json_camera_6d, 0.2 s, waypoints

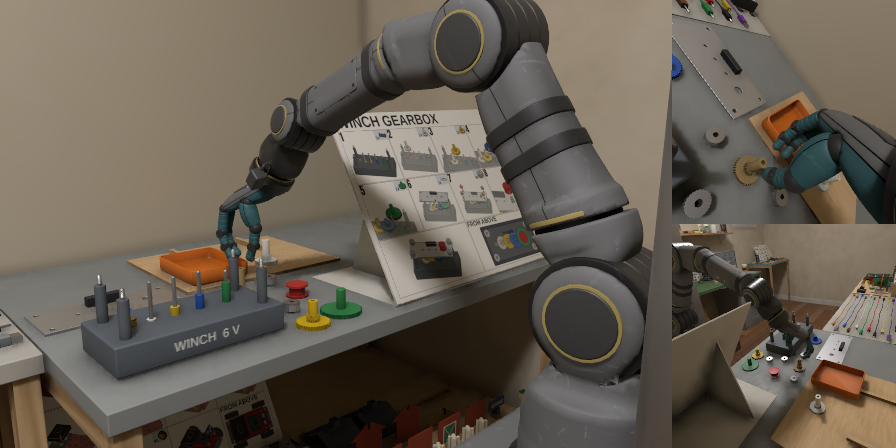R -141 42 904, 0 98 20, -80 -12 58, 21, tips 13 22 104, 20 56 105, 5 56 105. Base. Camera 290, -1 -98 -20
{"arm": {"position": [-0.141, 0.042, 0.904], "rotation": [-0.596, 0.164, -0.786, -0.803, -0.117, 0.585], "gripper": 0.021, "thumb": [0.013, 0.022, 0.104], "index": [0.020, 0.056, 0.105], "middle": [0.005, 0.056, 0.105]}, "base": [0.000, 0.000, 0.000]}

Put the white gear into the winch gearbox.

{"arm": {"position": [-0.136, 0.005, 0.936], "rotation": [-0.789, 0.133, -0.600, -0.615, -0.152, 0.774], "gripper": 0.022, "thumb": [0.013, 0.022, 0.104], "index": [0.020, 0.056, 0.105], "middle": [0.005, 0.056, 0.105]}, "base": [0.000, 0.000, 0.000]}
